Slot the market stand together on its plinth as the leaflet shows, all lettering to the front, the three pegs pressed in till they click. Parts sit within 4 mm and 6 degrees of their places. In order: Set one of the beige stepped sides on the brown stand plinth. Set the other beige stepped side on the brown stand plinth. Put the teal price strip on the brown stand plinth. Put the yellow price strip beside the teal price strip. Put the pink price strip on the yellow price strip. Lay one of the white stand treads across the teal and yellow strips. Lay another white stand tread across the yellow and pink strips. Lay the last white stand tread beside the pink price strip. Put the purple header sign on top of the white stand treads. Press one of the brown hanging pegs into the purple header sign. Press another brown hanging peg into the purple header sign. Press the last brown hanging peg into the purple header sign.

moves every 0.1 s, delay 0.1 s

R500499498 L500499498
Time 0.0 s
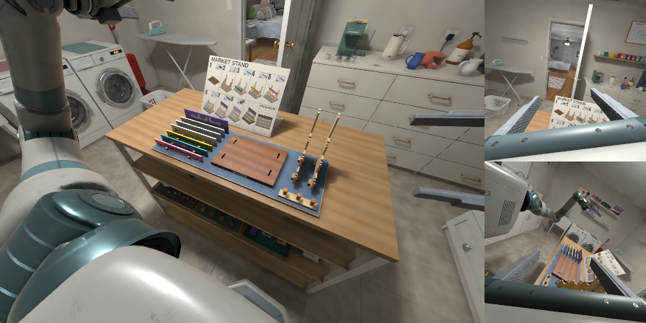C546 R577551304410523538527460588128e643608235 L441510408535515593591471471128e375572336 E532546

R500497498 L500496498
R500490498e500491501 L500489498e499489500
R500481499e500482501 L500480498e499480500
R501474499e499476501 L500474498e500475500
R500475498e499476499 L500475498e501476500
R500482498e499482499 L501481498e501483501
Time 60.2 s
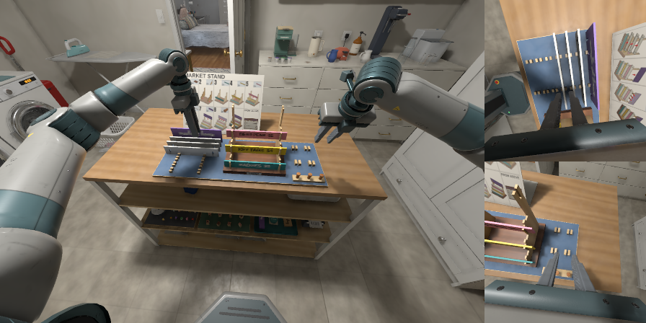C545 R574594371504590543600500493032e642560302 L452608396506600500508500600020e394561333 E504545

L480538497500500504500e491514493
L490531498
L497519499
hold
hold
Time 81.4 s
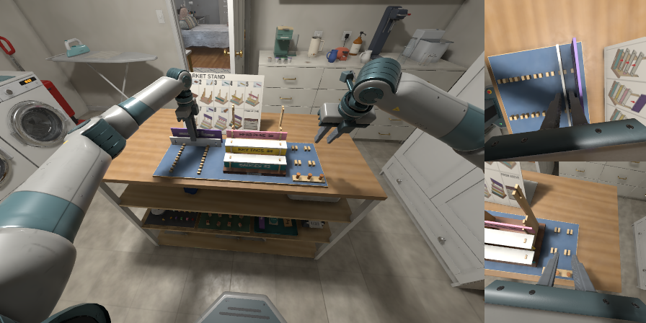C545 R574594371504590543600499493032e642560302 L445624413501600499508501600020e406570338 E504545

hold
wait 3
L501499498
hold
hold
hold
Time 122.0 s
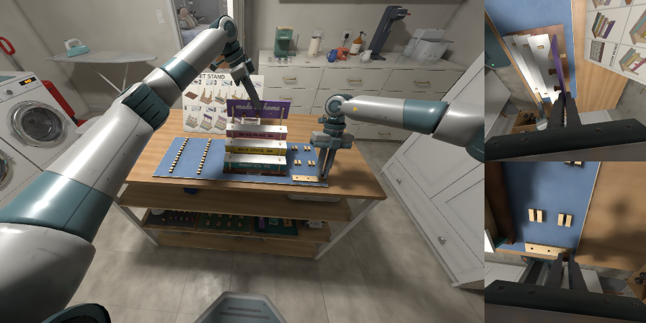C545 R580629357498594466600500493014e631548313 L519582409547588496508500600005e441551345 E504545

R492468503507500499500
R485465506513500499500
R478466509518500498500e503476494
R475469511521500498500e503475493
R472472512523500499500
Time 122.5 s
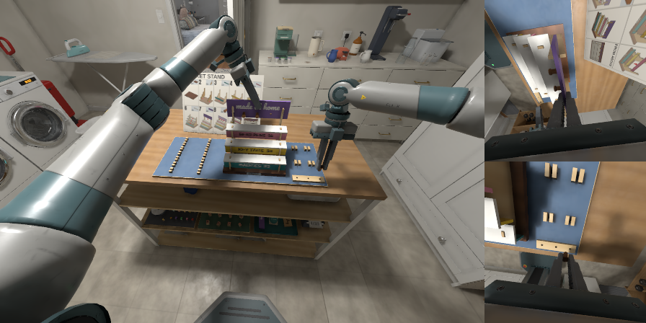C545 R576617360499598480600499493014e633541311 L519582409547588496508500600005e441551345 E504545

R472472512524500499500
R472472512524501499500
R472472512524500499500
R472473513524500499500
R472474514524500499500
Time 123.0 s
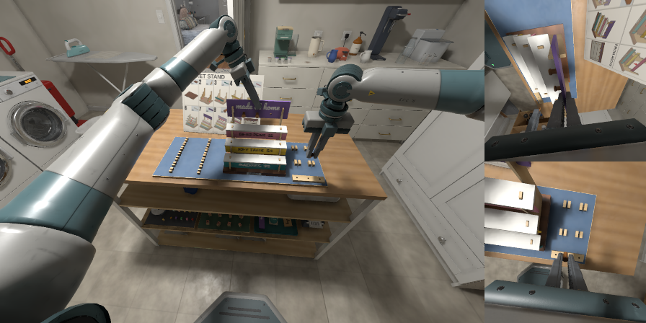C545 R565606365501599513600500492014e634532308 L519582409547588497508500600005e441551346 E504545

R472476515524500498500
R472478517524500498500
R473481518525500498500e485491510
R474483520525500498500
R474485521525500499500
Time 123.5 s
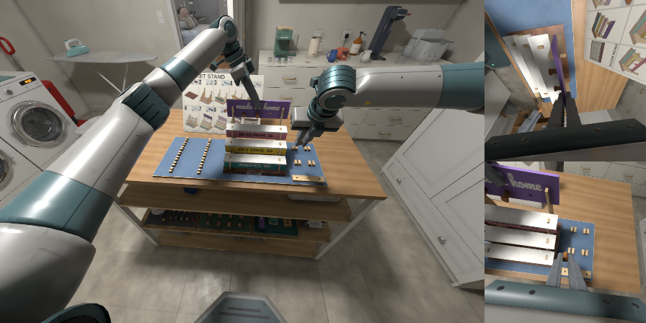C545 R554597372504589546600500492014e630527310 L519582409547588496508500600005e441551346 E504545

R474487522524500499500
R475489523524500499500
R475490523525500498500
R475491523525500498500e474512521
R475490523525500498500
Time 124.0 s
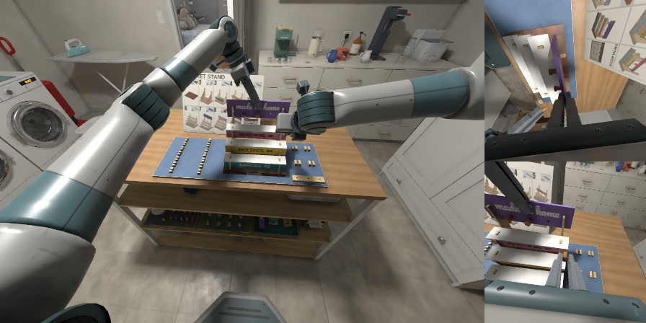C545 R544593382506568573600500492014e623528316 L519582409547588496508500600005e441551346 E504545

R475490523525500498500
R475490524524500498500
R476491526522500499500
R478493528518500499500e473517517
R484496528512500499500e480510512
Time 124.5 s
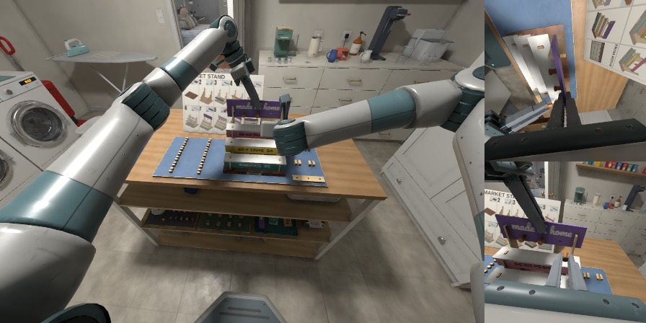C545 R535589392507541591600501492014e611534324 L520582409547588496508500600005e441551346 E504545

R490498524
R495499516
hold
hold
hold
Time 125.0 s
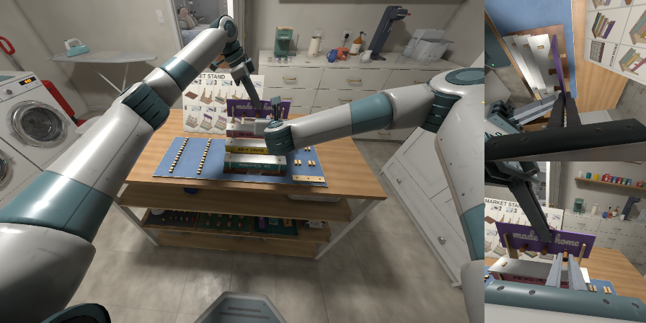C545 R531589400508534594600501492014e605537328 L520582409547588496508500600005e441551345 E504545

hold
R499499500501500500500
R500499502503499500500
R500500504504499500500
R500500505
R500500506503499500500
R500499506
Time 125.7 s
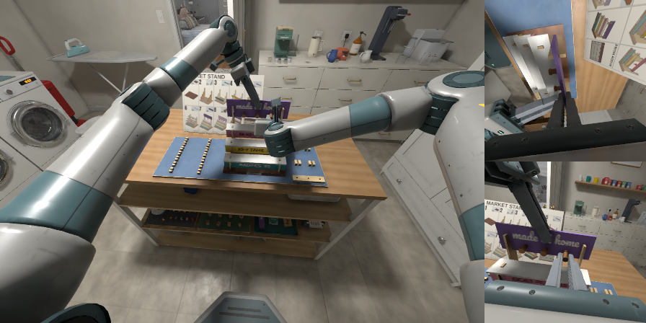C545 R531589401507531595600501493014e605538328 L520582409547588496508500600005e441551345 E504545

R500499507
R500499507
R500499508
R501499508
R501499507
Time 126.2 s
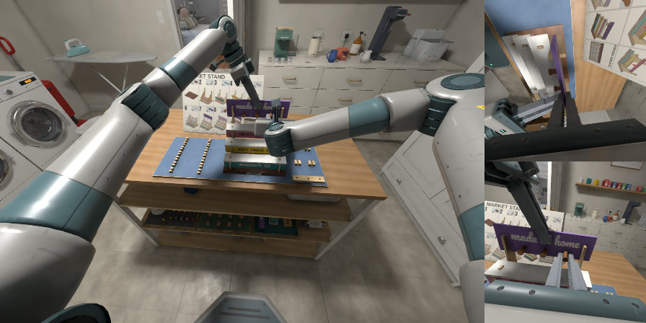C545 R531589403506530595600501493014e606539328 L519582409547588498507499600005e440551346 E504545

hold
R500499502
R500499499
R500499497
R500499496
hold
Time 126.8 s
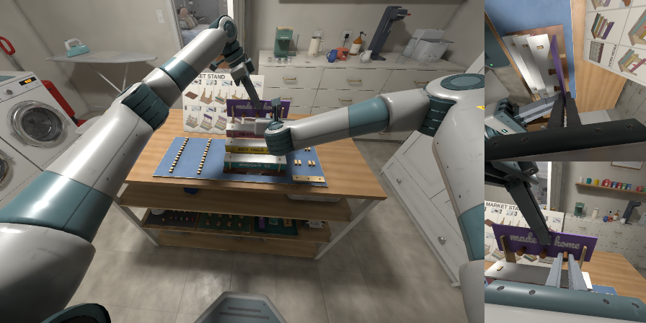C545 R531589404506530595600501493014e606539328 L519582409547588497507499600006e441551346 E504545

hold
hold
L499499498
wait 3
R500499499500501499518 L500499498500500500519
hold
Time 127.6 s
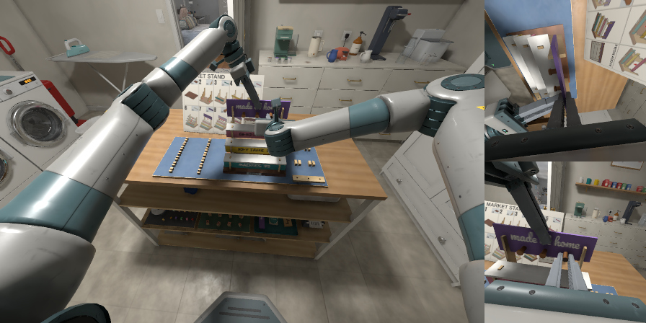C545 R531589403506530595600501493014e606540327 L519582409547588497508500600005e441551345 E504545

hold
R499499499500500500500
hold
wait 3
R500499487499500500500 L497490498
R501498476498500500500 L493480497
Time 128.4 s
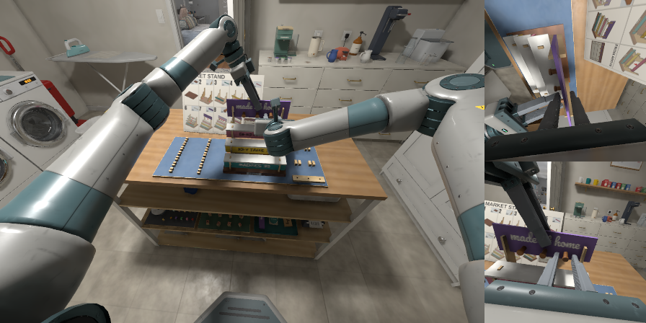C545 R531589403507530595600500493032e605539328 L519582408547588496508500600024e441551345 E504545

R508497466492500501500e514490492 L489465495
R517496462486500501500e525481485 L485455493
R525495463481500502500e531476479 L479451491
R529495466478500502500e534474475 L472451490
R529495469477500502500 L460461487
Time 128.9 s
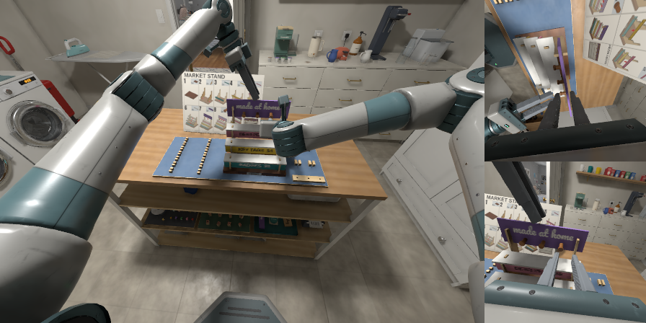C545 R536588391506542591600500493032e612535324 L515569407547588497508500600024e439543345 E504545

R526495472478500502500 L451470485
R520496477482500501500 L446479484
R515496482487500501500 L448484485
R509497489492500500500 L457488487
L468491490
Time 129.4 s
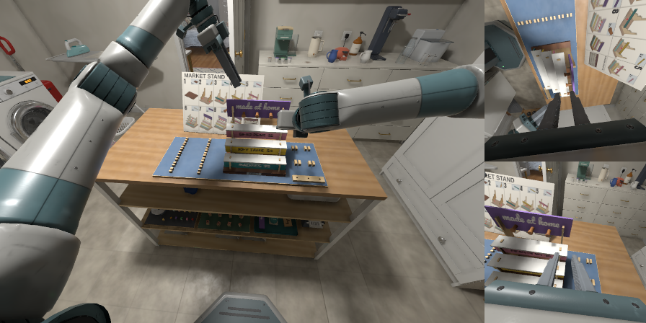C545 R546587381505564576600501493032e624526314 L497556402547588497507499600024e424540343 E504545

L482494493
hold
hold
hold
hold
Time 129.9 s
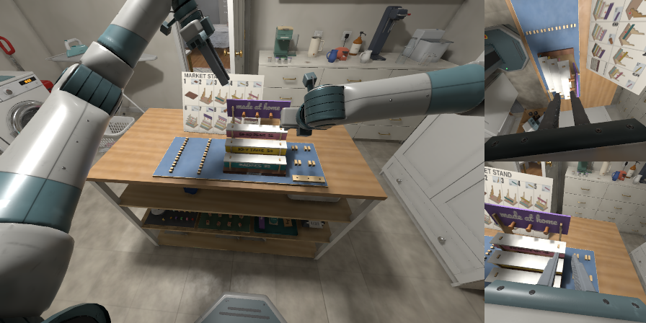C545 R547587380505567574600500493032e625525313 L489554400547588497508500600024e418540342 E504545

hold
hold
hold
hold
hold
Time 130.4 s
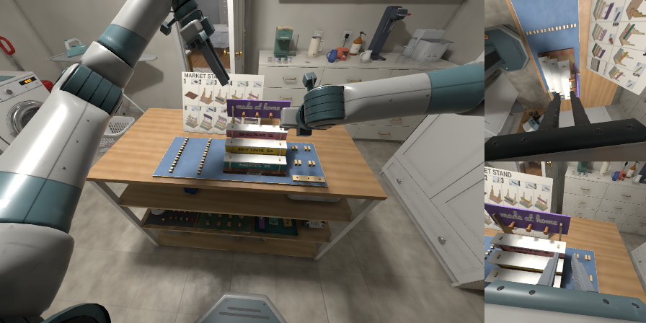C545 R547587380505567574600500493032e625525313 L489554400547588496508500600024e418540342 E504545

hold
hold
hold
hold
hold
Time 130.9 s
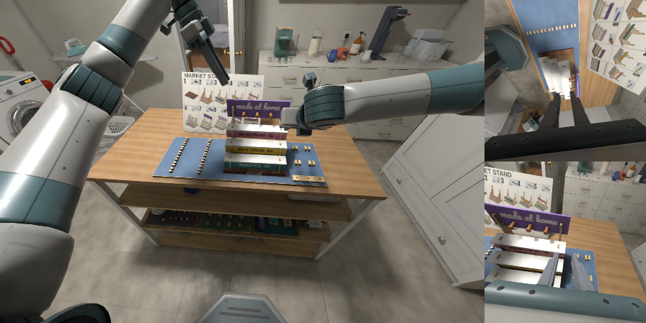C545 R547587380505567574600500493032e625525313 L489554400547588496508500600024e418540342 E504545

done
